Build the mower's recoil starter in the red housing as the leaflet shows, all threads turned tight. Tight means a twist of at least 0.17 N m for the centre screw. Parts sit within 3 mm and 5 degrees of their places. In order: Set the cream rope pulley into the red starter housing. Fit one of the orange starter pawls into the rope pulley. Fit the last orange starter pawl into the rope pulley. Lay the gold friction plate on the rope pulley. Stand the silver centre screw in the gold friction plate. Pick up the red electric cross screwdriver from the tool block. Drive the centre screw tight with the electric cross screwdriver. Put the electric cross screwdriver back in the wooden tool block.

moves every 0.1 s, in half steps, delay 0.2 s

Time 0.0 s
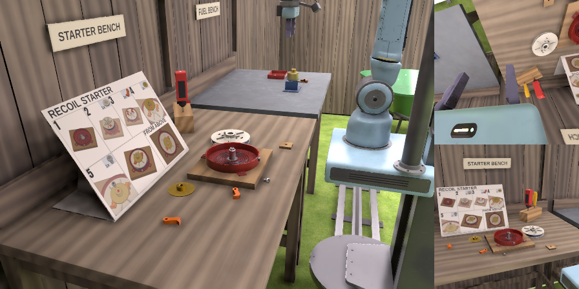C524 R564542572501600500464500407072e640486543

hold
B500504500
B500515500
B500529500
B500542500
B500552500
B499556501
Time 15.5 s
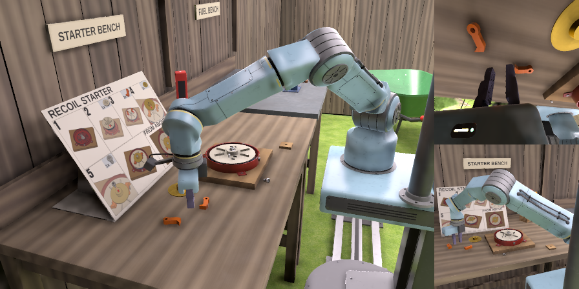C524 R481617433501600500494500600021e556535440

R480498485
hold
hold
hold
R500500500
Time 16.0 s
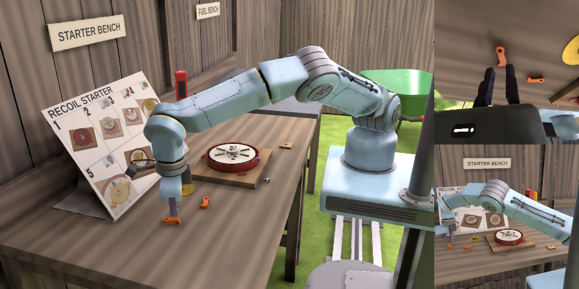C524 R472617426500600500494500600021e550544440

R498504500
R496510499500502500500
R494516499500504500500
R492522501
R494524501500502500500
R496524501
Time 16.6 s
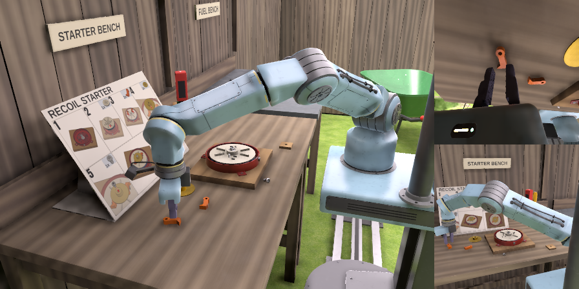C524 R471619426500600500495500600021e549546440

R500516500
R500510500500500500479
R501504496
R501502496
hold
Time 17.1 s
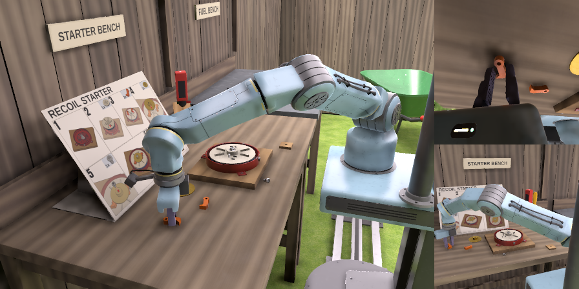C524 R470624426500600500496500600018e548549439

hold
hold
R500494500500498500500
R501486504500494500500
R510476517500480500500
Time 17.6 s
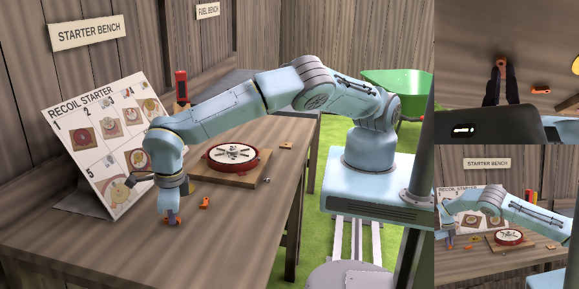C524 R470624426500600500496500600011e548549439

R518470535500464500500
R527468558500446500500
R535472575500432500500
R542474586500422500500
R545474592500418500500
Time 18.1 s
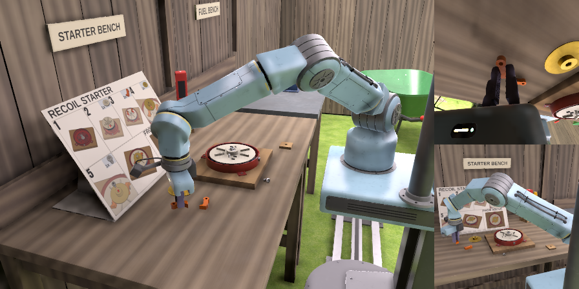C524 R475618435500600500464500593011e551539443

R547476595502416500500
R545476592502416500500
R545476592502416500500
R544474596500414500500
R547474595500416500500
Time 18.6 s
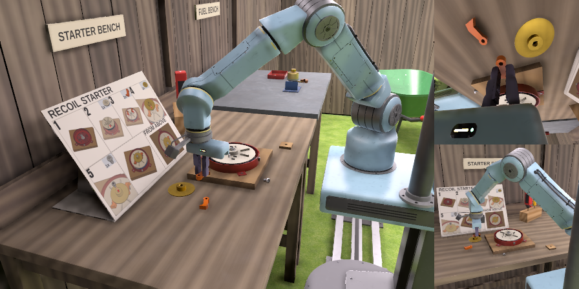C524 R488611459500600500409500541011e556518461

R545476594502416500500
R545476592502416500500
R545478592502416500500
R541484588502418500500
R537494575502422500500
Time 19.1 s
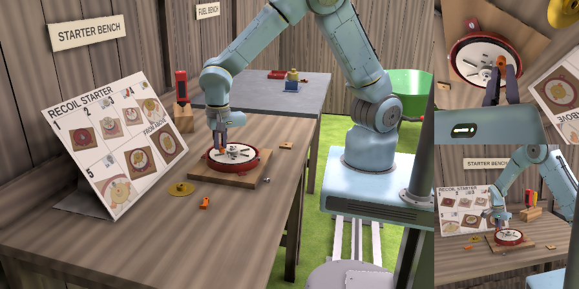C524 R501604484500600499407500463011e564503482

R527508558500430500500
R518520536500442500500
R508524519502460500500
R503520506502476500500
R500512500
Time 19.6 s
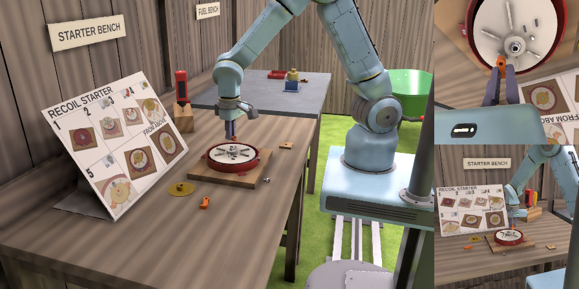C524 R508606500500600499447499415011e568498497

hold
R500500500500500500500
hold
hold
R500502498500496498500
R500506498502492496500
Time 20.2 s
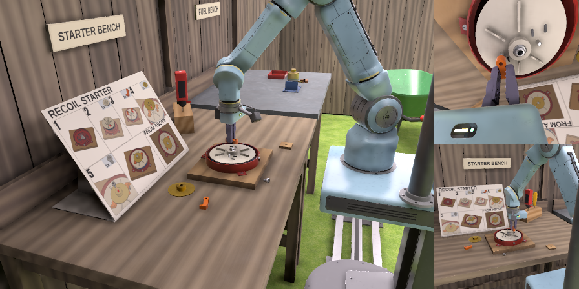C524 R509608500500600500454500411011e567499498

R500508500
R500510500
R500510502
R500512500
R500512500
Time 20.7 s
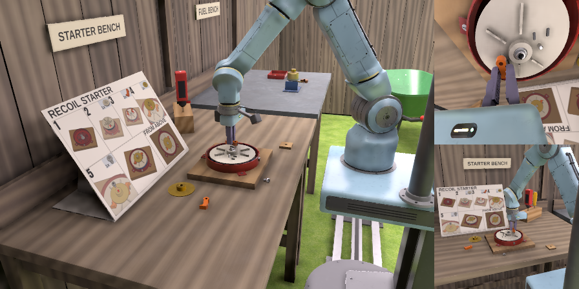C524 R509610500502600501457502410011e565500497

R500512500
R500510500
R500508500
R500506500
hold
